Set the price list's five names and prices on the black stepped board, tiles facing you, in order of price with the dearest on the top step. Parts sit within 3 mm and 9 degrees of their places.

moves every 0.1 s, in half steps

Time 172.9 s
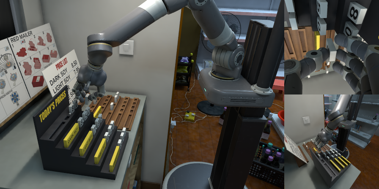C528 R445624481472590534406467509009t500483676i530514678m500516678r470513678e548518483

R461484406504500504500
R459488412504498506500
R460494422
R461500440502500502500
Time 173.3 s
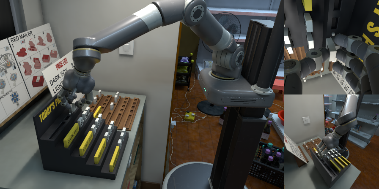C528 R435621458469588536407464508009t500483676i530514678m500516678r470513678e542531473

R464506458502500502500
R479516479
R494520496
R500512502
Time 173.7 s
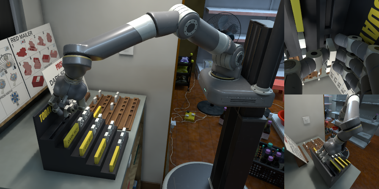C528 R430624452469587537407463508009t500483676i530514678m500516678r470513678e538540470

hold
hold
hold
R502506500
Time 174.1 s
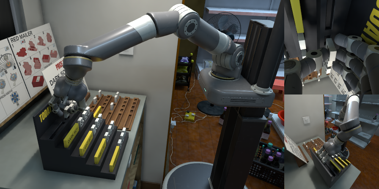C528 R430624452468587537407463508009t500483676i530514678m500516678r470513678e538540470

R502512500500498500500
R500512498
R500508498
R500508502498500502500
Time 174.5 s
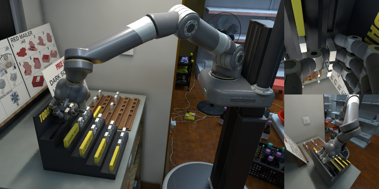C528 R430627452468587537407463507009t500483676i530514678m500516678r470513678e538541469

R500510506496500506500
R498512508497500514500
R498510508499498520500
R500506504499498514500
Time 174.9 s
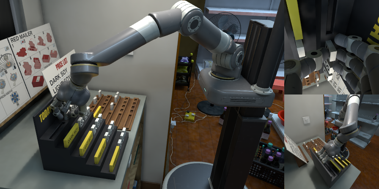C528 R430629453462585535410457508010t500483676i530514678m500516678r470513678e541536469

hold
Rm500495499
hold
Rt500501500m500496499
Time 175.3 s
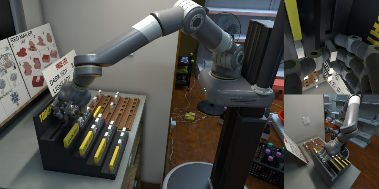C528 R430629453458584535412453507010t500484675i530514678m500517679r470513678e542535469

Rm500499499
Rt500499500i500501500m500501500r500501500
Rt500498500i500503500m500502500r500503500
Rt500496500i500504500m500503500r500504500
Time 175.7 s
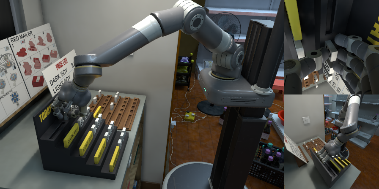C528 R430629453458584535412453507011t500483675i530514678m500518679r470514678e542535469

hold
Rt500498500r500503500
Rt500499500i500502500m500499499
R502498500m500499499
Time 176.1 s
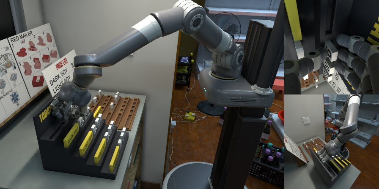C528 R429629453458584535412453507017t500480675i530517678m500521679r470518678e542535469

R502488500
R502478504t500499500
R509470522498500498500
R520466543496500498500
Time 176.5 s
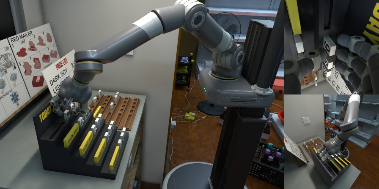C528 R430626454458584535412453507016t500480675i530519678m500519678r470518678e543532470

R531474562492500496500e519436551
R540488574488500491500
R543504586487498489500
R545518591485498487500
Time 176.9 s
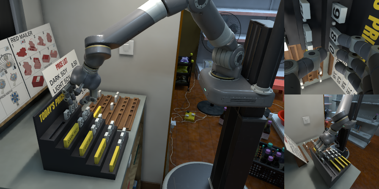C528 R439623471462589527409459510017t500479676i530519678m500519678r470519678e548518483

R543530590483498485500
R535544592481498485500
R525556591481498487500
R518564585483500487500
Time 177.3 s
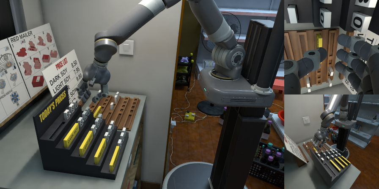C528 R447632491471595514406469513017t500479676i530519678m500519678r470519678e547512500

R510570577485500487500
R504572566487498489500
R501566556490498493500
R502558542494500496500
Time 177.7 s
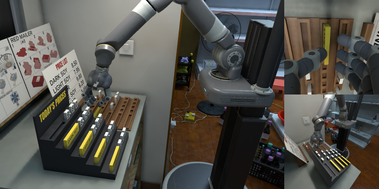C528 R448648506479598505403478515017t500479676i530519678m500519678r470519678e538517512

R501542522
R500526506
R500512500
hold
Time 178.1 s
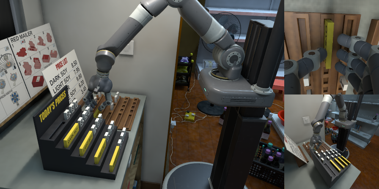C528 R448655509480598504403479515017t500479676i530519678m500519678r470519678e535520514

hold
R500516500
R500532498
R498532498
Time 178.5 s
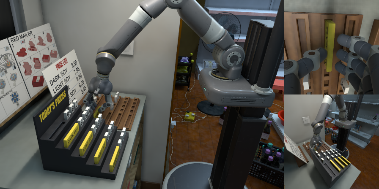C528 R449657509480598504403479515017t500479676i530519678m500519678r470519678e533522514

R498522500
R502512502498500502500
hold
R500500500500500500500
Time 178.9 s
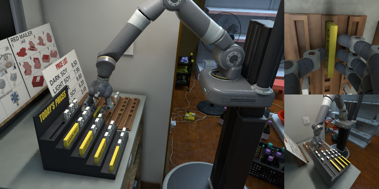C528 R448661509479598503403479515017t500479676i530519678m500519678r470519678e532523514

hold
hold
Rt500503500i500497500m500496500r500496500
Rt500504500i500496500m500495500
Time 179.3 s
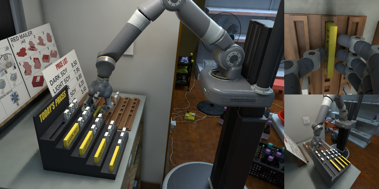C528 R448661509479598503403479515016t500480675i530518678m500519678r470518678e532523514

Ri500496500m500495500r500496500
Ri500499500m500499500r500499500
R500498500t500503498m500500499r500499499
R500492500
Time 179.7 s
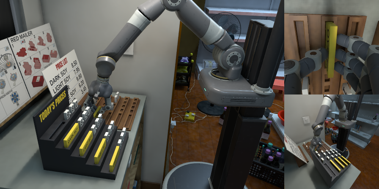C528 R448661509479598503403479515010t500482676i530516678m500516678r470515678e532523514

R500484500t500504498i500498499m500498499r500497499
R500474500t500503500
R500462498t500503500r500498500
R497444488
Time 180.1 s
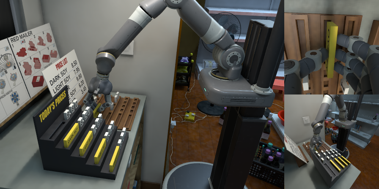C528 R448657509479598503403479515010t500482675i530516678m500515677r470514678e534520514

R493430474
R488420459502500502500
R485416447504500502500
R483416439504500504500
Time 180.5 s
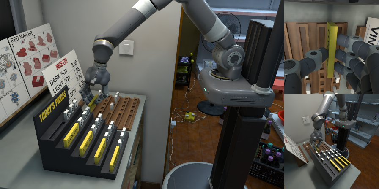C528 R446638500478597504404477515009t500482676i530515678m500515678r470515678e541514510

R482422431
R480432421504500504500
R477440411504500506500
R477452405504500504500
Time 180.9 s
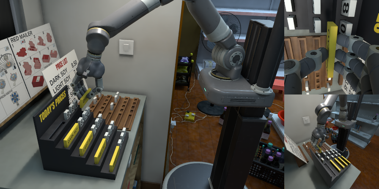C528 R442624485475597506405474514009t500482676i530515678m500515678r470515678e545513502

R475462403504500504500
R473472400504500506500
R471478396504500506500
R471486396504498506500
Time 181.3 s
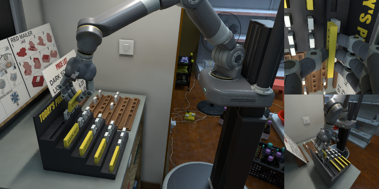C528 R435616460471595509406470514009t500482676i530515678m500515678r470515678e542519490

R469494398504498506500
R471502404
R473512414502500504500
R477526435
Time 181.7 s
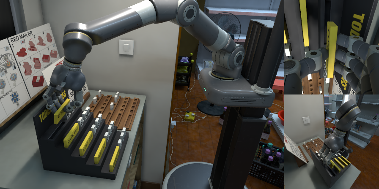C528 R430615441469594511406467513009t500482676i530515678m500515678r470515678e537534477

R482536455
R489534477
R496526494500500502500
R500512502
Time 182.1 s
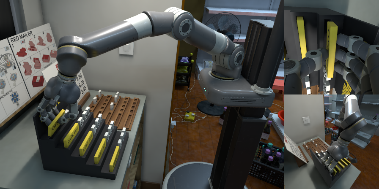C528 R426623433468594512407466513009t500482676i530515678m500515678r470515678e534543473

hold
hold
hold
R502502500500500498500
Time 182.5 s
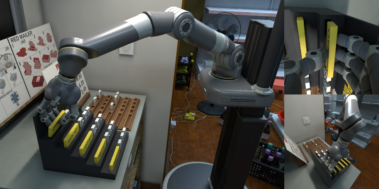C528 R427624433467594512407466513009t500482676i530515678m500515678r470515678e534542473

R502506498500500496500
R500510500
R500510500
R500508498t500504498m500499500r500498499
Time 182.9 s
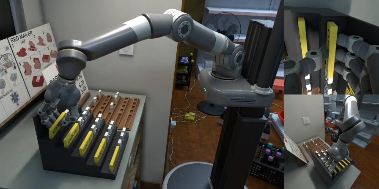C528 R427626432469594512406467513009t500482676i530515678m500515678r470515678e533544473

R500506496
R498508500498498506500
R498510504495498514500
R500512506493498516500
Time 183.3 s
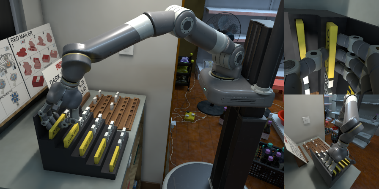C528 R426628433463592510408462512009t500483675i530516678m500516678r470515678e535541473

R498510506493498516500
R500506504495500512500
hold
hold
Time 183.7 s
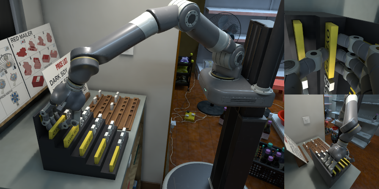C528 R426629433457590507411456513009t500483675i530516678m500516678r470515678e538535474

hold
Rt500502500i500499500m500499500r500498500
Rt500500501i500499500m500499500r500499500
Rt500498500i500502500m500502500r500501500
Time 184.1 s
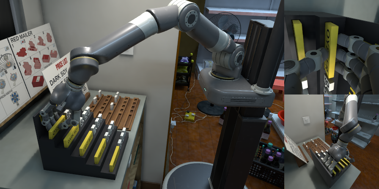C528 R426629433457590507411456513010t500482675i530516678m500516678r470516678e538535474

Rr500502500
hold
hold
R500494500t500499500
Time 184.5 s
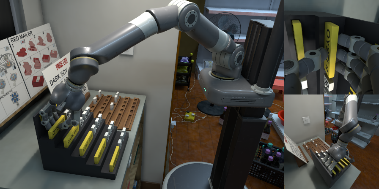C528 R426629433457590507411456513013t500481675i530518678m500518678r470518679e538535474

R500484500
R510470503t500500499
R528460507t500499500m500501500r500501499
R540454510i500501500
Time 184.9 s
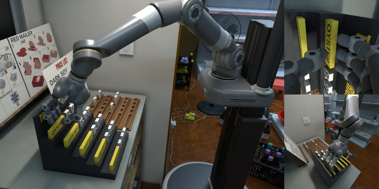C528 R430622434456590507411456513014t500481675i530518678m500518678r470518678e541530475

R541456512r500501500
R532468510t500499501
Rt500499501
hold
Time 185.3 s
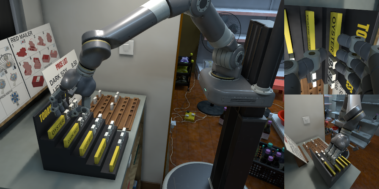C528 R435617436456590507411456513016t500479676i530519678m500519678r470519678e547522477

R498502500
hold
R507498510t500492500i500508500m500508500r500508500
R519498525500500498500t500483500i500517500m500517500r500517500
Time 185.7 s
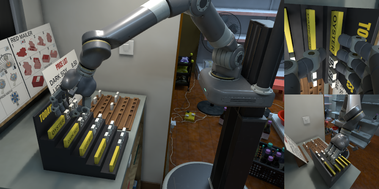C528 R436617436457590507411456513018t500478676i530520678m500520678r470520678e547522478

R532494544500500496500t500477500i500520500m500523500r500523500
R547492563498500494500i500517500
R556492573498500492500
R556492577498500492500i500505500
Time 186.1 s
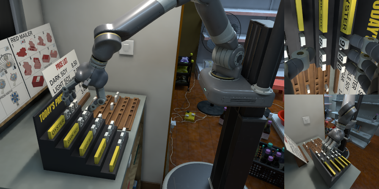C528 R447615451461592506409460513062t500457676i530541678m500542678r470542678e553512486

R556492573498500492500
R556492575501500490500
R556492575501500490500
R556492575498502492500
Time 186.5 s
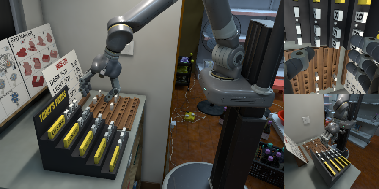C528 R459614468466594505407465513064t500455676i530542678m500543678r470543678e562502497

R556492575498502492500
R556492575501500490500
R554494575501500490500
R554494575498502492500
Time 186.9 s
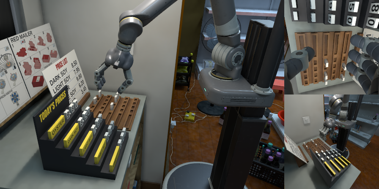C528 R472612484471596504405471514064t500455676i530542678m500543678r470543678e572496506

R549492567500500492500
R539494550500500494500
R522498529
R507500512
